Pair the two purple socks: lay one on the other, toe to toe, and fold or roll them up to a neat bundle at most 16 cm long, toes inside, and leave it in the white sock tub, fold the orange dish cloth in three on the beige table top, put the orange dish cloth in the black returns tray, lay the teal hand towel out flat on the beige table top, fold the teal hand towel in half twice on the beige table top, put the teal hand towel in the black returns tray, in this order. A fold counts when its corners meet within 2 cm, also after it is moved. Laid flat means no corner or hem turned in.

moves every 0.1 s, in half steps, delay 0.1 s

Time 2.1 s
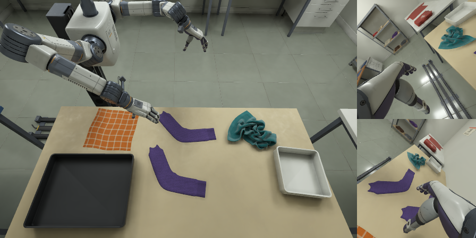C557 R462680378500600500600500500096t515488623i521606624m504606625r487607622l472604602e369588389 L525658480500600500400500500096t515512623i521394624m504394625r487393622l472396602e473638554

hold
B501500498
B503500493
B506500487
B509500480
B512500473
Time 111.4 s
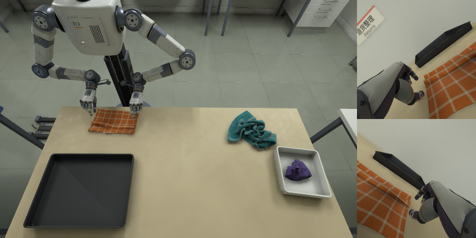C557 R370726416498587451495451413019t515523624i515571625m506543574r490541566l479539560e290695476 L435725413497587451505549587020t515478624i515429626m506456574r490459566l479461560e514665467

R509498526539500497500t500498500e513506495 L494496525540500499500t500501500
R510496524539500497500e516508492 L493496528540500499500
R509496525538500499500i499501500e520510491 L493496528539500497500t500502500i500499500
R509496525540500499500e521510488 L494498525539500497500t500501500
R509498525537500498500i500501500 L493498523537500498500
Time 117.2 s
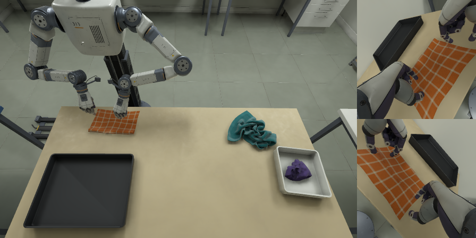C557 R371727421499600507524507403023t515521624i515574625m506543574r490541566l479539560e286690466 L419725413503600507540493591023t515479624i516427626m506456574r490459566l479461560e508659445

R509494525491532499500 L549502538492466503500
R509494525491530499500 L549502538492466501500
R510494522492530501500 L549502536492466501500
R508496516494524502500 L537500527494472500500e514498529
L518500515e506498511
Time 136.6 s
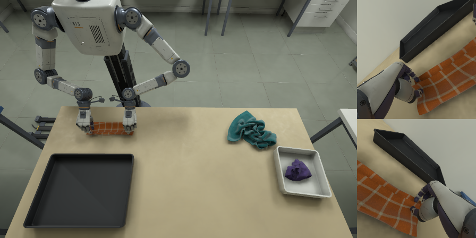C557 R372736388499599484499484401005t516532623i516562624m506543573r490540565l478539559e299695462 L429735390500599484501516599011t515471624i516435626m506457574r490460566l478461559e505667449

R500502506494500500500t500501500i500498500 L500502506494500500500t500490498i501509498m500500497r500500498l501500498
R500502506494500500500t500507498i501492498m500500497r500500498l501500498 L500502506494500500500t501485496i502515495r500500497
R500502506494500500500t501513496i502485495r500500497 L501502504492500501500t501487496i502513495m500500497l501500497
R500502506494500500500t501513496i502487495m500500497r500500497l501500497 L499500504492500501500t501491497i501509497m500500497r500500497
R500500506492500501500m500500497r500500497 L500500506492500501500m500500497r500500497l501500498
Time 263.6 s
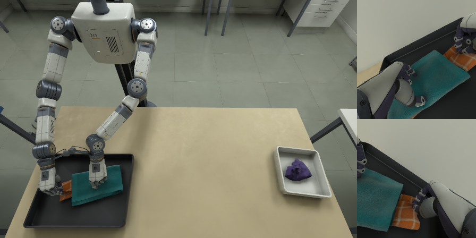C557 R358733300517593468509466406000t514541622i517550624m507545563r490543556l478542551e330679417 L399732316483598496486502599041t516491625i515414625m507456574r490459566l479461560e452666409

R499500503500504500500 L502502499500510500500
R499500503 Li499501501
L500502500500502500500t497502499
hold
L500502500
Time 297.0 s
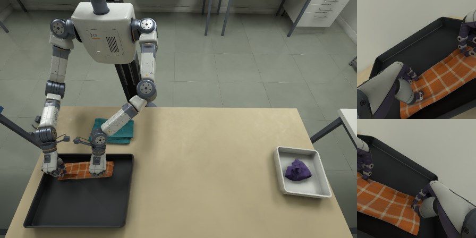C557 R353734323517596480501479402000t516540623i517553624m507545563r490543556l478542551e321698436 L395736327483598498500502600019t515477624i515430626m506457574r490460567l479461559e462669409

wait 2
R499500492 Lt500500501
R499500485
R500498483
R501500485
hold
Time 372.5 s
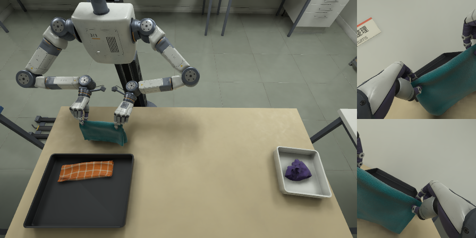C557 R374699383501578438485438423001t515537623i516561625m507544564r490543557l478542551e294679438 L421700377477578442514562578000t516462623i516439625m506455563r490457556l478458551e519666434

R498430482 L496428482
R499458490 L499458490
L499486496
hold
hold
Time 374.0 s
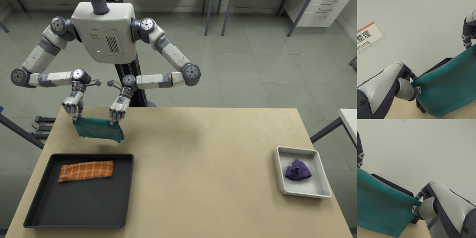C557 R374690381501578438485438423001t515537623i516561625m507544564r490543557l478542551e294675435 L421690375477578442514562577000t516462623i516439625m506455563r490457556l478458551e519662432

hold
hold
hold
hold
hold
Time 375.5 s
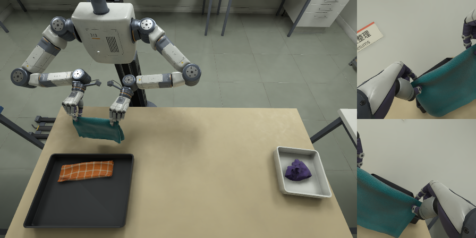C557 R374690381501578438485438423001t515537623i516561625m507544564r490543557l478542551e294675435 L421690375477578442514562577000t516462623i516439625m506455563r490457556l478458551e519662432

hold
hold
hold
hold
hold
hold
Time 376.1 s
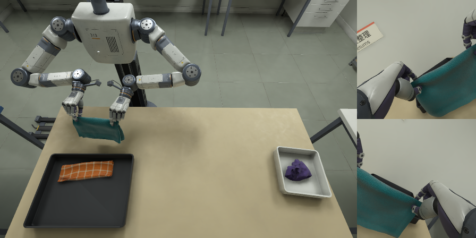C557 R374690381501578438485438423001t515537623i516561625m507544564r490543557l478542551e294675435 L421690375477578442514562577000t516462623i516439625m506455563r490457556l478458551e519662432

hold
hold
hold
R501492472500498500500 L501492472500498500500
R503484442500494500500 L504484444500496500500
R504478414500492500500t501505499i501493499e499468479 L507478417500494500500e485476476
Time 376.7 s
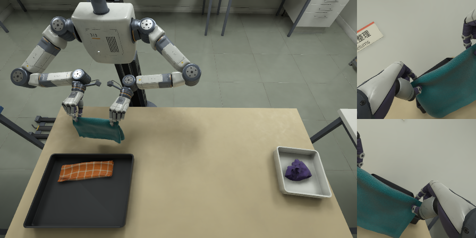C557 R374689379501578438486438423001t515537623i516561625m507544564r490543557l478542551e294675435 L421689373477578442514562578000t516462623i516439625m506455563r490457556l478458551e518661431

R506478401500492500500t501507498i501492498r500500499e503466473 L508476402500492500500e482472472
R507480394500492500500t501509497i502490497m500501499e510472473 L506482396500492500500e475482471
R507488392498492501500t501511496i502488496e513480476 L505490399498492501500e471490472
R505498392498492501500t501513496i502486496e517486477 L506498403498492501500e469496473
R504504391497492499500t501514495i502485495e523490475 L506504403498492501500e463500473
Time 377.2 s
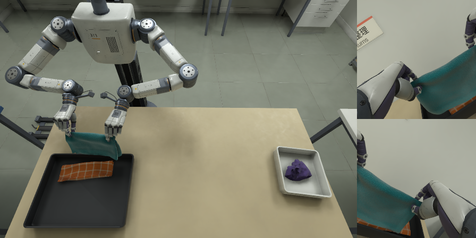C557 R376685354505578438491438422000t516537623i516560625m507545563r490543556l478542551e295668429 L422685349481578441509562578000t516462623i516439625m506455563r490457556l478458551e513656424

R502508391497494499500e529492473 L506508403497494499500e461502473
R504508391496494499500t501515495i503485495e534492471 L504508401496494499500e459502472
R506508394497494499500e540492469 L505508405496494501500e454502472
R505508392498492501500e546492467 L505510405498494501500e450504471
R505510392496492501500t501516495i502484494e552494467 L504510403497494499500e443504471
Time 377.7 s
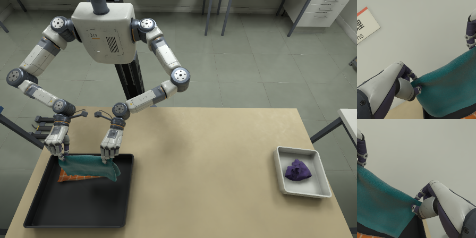C557 R377687322509577437496437422000t516538624i517559625m507545563r490543556l478542551e306665419 L424687320484577438504563578000t516462623i516439625m506455563r490457556l478458551e500656415

R504512395496494499500e560494466 L505514405496494499500e438506469
R502520404496496499500t500516494e563500469 L504520414494494500500
R502526415494498500500e567506474 L502528421494496500500
R503536423492498501500 L500538426492498501500
R502544434491498499500i503483494 L501546436491498499500
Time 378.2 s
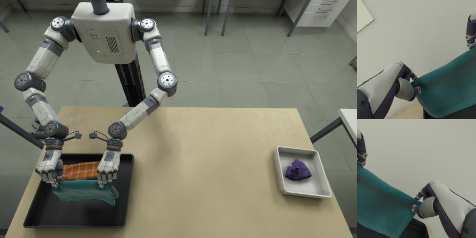C557 R377691299512575435500435424000t516538624i516559625m507545563r490543556l478542551e319664413 L425691299487575435500565576000t516462623i516439625m506455563r490457556l478458551e486658410

R501554460492500501500 L501554461491500499500
R500554489494500500500 L500554489494500500500t501489496
R501548521t500513495i501485494 L499548522
R502538542t499508498i500490497 L498538543
R499532553501502502500t499507498i500492497e457526523 L499532553502500499500e545520518
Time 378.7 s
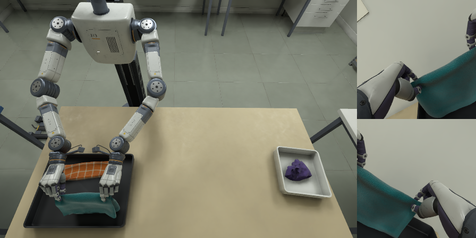C557 R378704292513572431500431428000t516538624i516559625m507545563r490543556l478542551e329674414 L425704292487572431500569572000t516462622i516439625m506455563r490457556l478458551e477669411

R500530555504500501500e455518522 L500530555504500499500e544512516
R501528552506500500500t500509497i502490497e459512521 L501526551506500500500
R499524547508500499500t500508498i501491498e466510518 L501526546508500499500
R500514530m500500501 L502514529
Rt500509497i501490497
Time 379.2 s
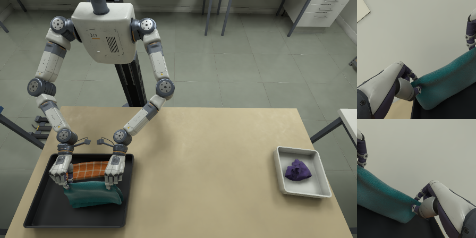C557 R378711304512574434500434425000t516538624i516560626m507545563r490543556l478542551e321677419 L425711304488574434500566575000t516462622i516439625m506455563r490457556l478458551e485671414

Rt500509497
hold
hold
hold
hold
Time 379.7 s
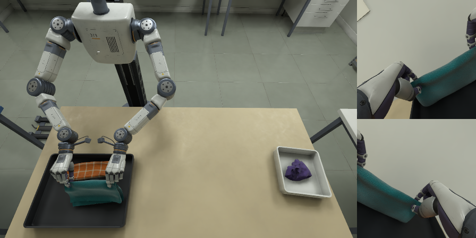C557 R378711306512575435500434425000t516537624i516560626m507545563r490543556l478542551e320678419 L425711306488575435501566576000t516462622i516439625m506455563r490457556l478458551e486671415

hold
R500512519504500501500 L498512520504500501500
R499522540509500501500 L499522540509500501500
R499530551513500500500 L501530551513500500500
R501530551515500499500 L501530551515500499500
R501536546519500500500 L499536547517500500500t501488496e522498507
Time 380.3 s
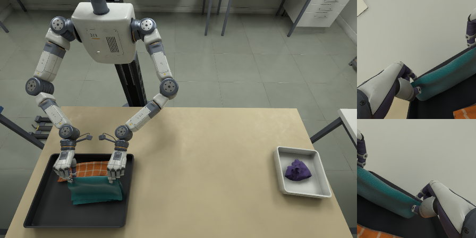C557 R378715312512578439500438421000t516537625i516559626m507545563r490543556l478542551e316679422 L425715313488578439500561579000t516462623i516440625m506455563r490457556l478458551e490672417

R499540540522500501500e482492504 L501540540519500500500
R498540530522500501500e489490500 L500540532522500501500
R500540523519500500500t500511497i501490497e497492497 L500540523522500501500
R501542515519500500500t500510497i501491497 L499540515519500500500
R500538506519500500500 L500538506519500500500
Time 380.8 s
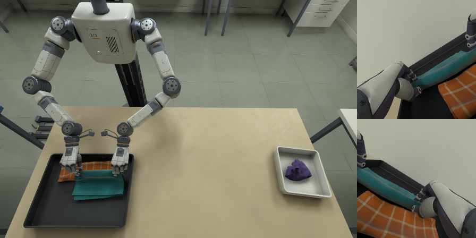C557 R378725323512588453500453412001t515536625i516559626m507545563r490543556l478542551e312678423 L425726323487588453500547588000t516463623i516440625m506455563r490457556l478458551e493672418

R501522502 L501522502
R501508502504498501500 L500508500
hold
hold
hold
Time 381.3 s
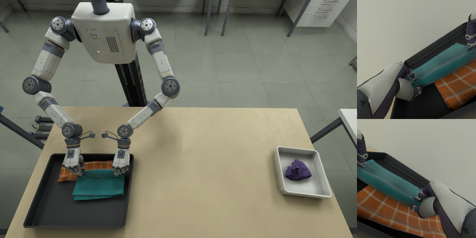C557 R378731324512591461500461408001t516536625i516558625m507545563r490543556l478542551e313677422 L425731324487591461500539592001t516463623i516441625m506455563r490457556l478458551e492672417

R501500496504500501500t500510497m500499500r500500501l500500501 L500500500502500499500
R500500494508500499500t500507498i501494499m500499503r500499502l501499502
R500498494511500500500t499502499i500498500m500499504r500498506l501499503 L499498503502500499500
R501498496513500500500t500495499i500504500m500499506r500499504l501497505 L499500503502500499500
R500498494513500500500t500495499r500499503l501498506 L501500502502500499500t501491497i502511496m500500502r500501502l500501501
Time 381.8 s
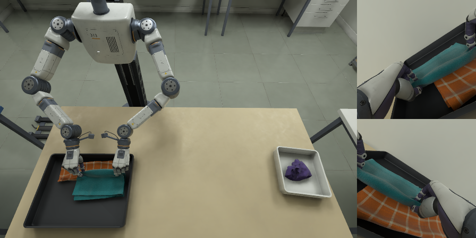C557 R378731323512593466500465406001t515535625i516559626m507544566r490541559l478541553e314676421 L425731324488592462500538592001t516463623i516441625m506455563r490457556l478458551e492672417

R498500494511500500500t500496499i500504499r500500502l500499504 L501500502503500501500t500499500i500503499m500501507r500501504l501501503
R501498496511500500500t500495500i499506500m499500502r500500502l500500503 L501500502503500501500t499505501i499497500m500500507r500503507l501502507
R501498496511500500500t500494500i499506500m499500502r500500502 L501500502502500499500t499508501i499495500m500501508r500502507l500501504
R501498496508500499500t500496500m500500502r500500502 L499498504502500499500t499507501i499495501r500501505
R500498494508500499500t500495500i500505500m500500502r500500502 L499498503504500501500t500507500i500495500m500501504l500500502
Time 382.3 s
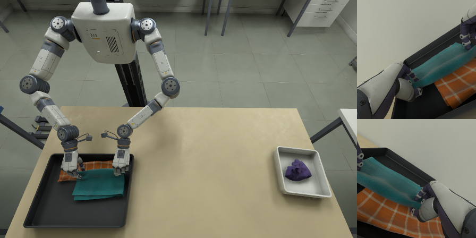C557 R378731322512596475500475403012t515527624i515566625m506543571r490541564l478539559e316672418 L425731325488592464500537593007t515469624i515437625m506456570r490460563l479460556e492671417

R500500494509500501500m500500502 L501500502t500503500i500497500m500500502r500500502
R500500494509500501500t500495500i500505500m500500502r500499501 L501500502502500499500t500502500i500497500
R499500496508500499500 L501498502504500499500l500500501
R501498496506500500500t500495500i500505500 L501498502t501502500i500497500
R501498496506500500500 L501498502503500501500
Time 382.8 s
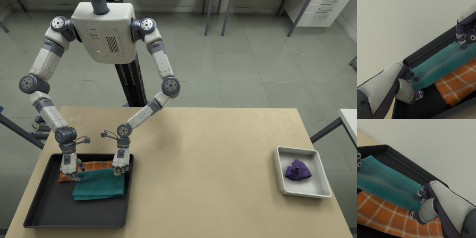C557 R378731321512598483500483402022t515521624i515573625m506543574r490540566l479539560e318669415 L425731326488593466500534594016t515475625i515432625m507457574r490460566l478460558e492670417

R501500496506500500500t500495500i500505500 L501500502503500501500t500503500i500497500l501501501
R500500494506500500500t500496500i500504500 L500498500504500499500
R500498494506500500500t500495500i500505500 L501498502t500502500
R500498494504500501500t500496500i500504500
R500500494504500501500t501495500i500505500 L501498502501500502500
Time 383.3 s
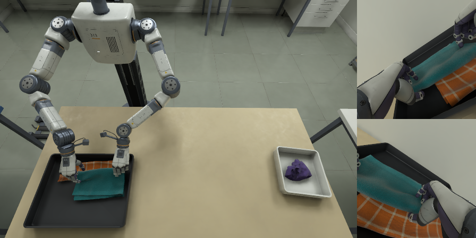C557 R378730320513599489500488401032t515514624i515579625m506543574r490540566l479539560e321668414 L425730326488594469500532595021t515478625i515428625m507457574r490460566l479461560e493669416

R501500496504500501500i500504500
R501498496504500501500t500495500i500505500 L500498500
R500500494t500496500i500504500 L500498500
R498500494502500499500t500495500i500504500 L500496500
R498500494504500499500t500496500i500504500
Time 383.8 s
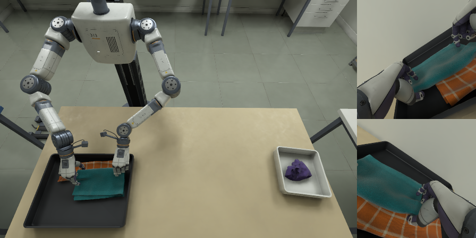C557 R378730319512599492500492400042t515507624i515586625m506543574r490540566l479539560e323667412 L425730327488594469500531595021t515478624i515428625m507457574r490460566l479461560e493669416

R501494496504500501500t500499500i500501500 L500494500t500501500i500499500
R503476501e494480496 L499478503502500499500
R501458508 L500460506504500499500
R498446511t500506500i500495500m500500499l500500499 L501448508e517466494
R498442513t500504500m499500500l501500500 L500444511504500501500e517464494
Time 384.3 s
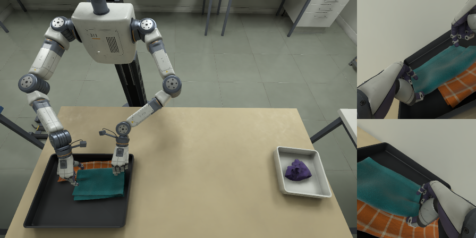C557 R378726319512599494500494400046t515505624i515589625m506543574r490540566l479539560e322663411 L425725327488595470500530595022t515479624i515427625m507457574r490460566l479461560e494666416

R500444513t500505500i500495500m500500499 L499446509e515464495
R500450511t499500500i500499500m500500501 L500452506e511472496
R500470506t499500500 L499472504502500499500
R501488502
hold
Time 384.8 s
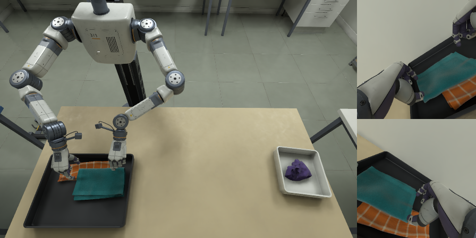C557 R378713322512599494500494400039t515509624i515584625m506543575r490540566l479539559e317658412 L425713329488595472500528596022t515479624i515427625m507457574r490460566l479461560e498659415

L499500498
hold
hold
R498500501
B500500501
R496500499 B500499502
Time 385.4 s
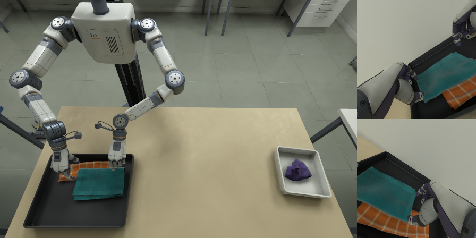C557 R378713322512599494500494400039t514509624i515584625m506543575r490540566l479539559e317658412 L425713329488595472500528596022t515479624i515427625m507457574r490460566l479461560e498658415

R494500502500502500500 B500498504
R491500503 B500497505
R491500503500502500500 B500497506
R488500502500504500500 B500497507
R486500503 B500497508
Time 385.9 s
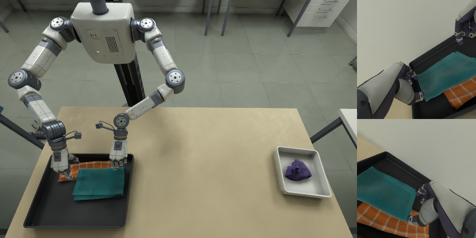C557 R378713322512599494500494400039t514509624i515584625m506543575r490540566l479539559e316658411 L427713330489595472498528596022t515479624i515427625m507457574r490460566l479461560e498658417

R484500503500504500500 B500496509
R482500504500504500500 B500495510
R480500505500504500500 B500494511
R480500503500506500500 B500494512
R478500503500506500500 B499494514
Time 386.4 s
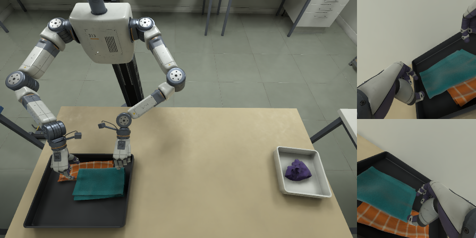C557 R377713322512599494500494400039t514509624i515584625m506543575r490540566l479539559e314658409 L431713331490595472495528596022t515479624i515427625m507457574r490460566l479461560e499658419

R476500504500506500500 B499493515
R475498507500506500500 B500492515
R472500505500506500500 B500492516
R472502504500506500500 B499492517
R472502505500508500500e479494507 L500500500 B499492518
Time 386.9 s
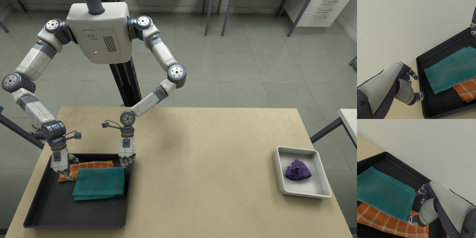C557 R377713322512599494501494400039t514509624i515584625m506543575r490540566l479539559e311658406 L437713333491595471489528595022t515479624i515427625m507457574r490460566l479461560e500658425

R470500506500508500500 B499491519
R470498504500508500500 B499490520
R465500504500508500500 B499490520
R465502504500510500500 B498490521
R464500506500510500500 B498490521
